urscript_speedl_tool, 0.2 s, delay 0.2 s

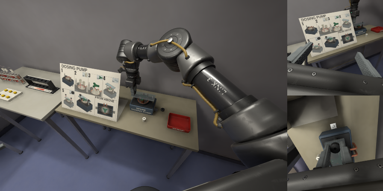R -62 478 527, 0 100 0, 29 0 96, 24. L -549 385 190, 59 15 79, 73 34 -60, 110. Head -14 44. Camera 1468, 0 70 72, 100 0 0

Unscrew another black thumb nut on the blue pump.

speedl(in_tool([0.000, 0.001, -0.002, 0.00, 0.00, 0.27]), a=5) # right
rq_move(164) # right
speedl(in_tool([0.000, 0.000, 0.000, 0.00, 0.00, 0.00]), a=5) # left
rq_move(0) # left
set_head([0.00, 0.00])
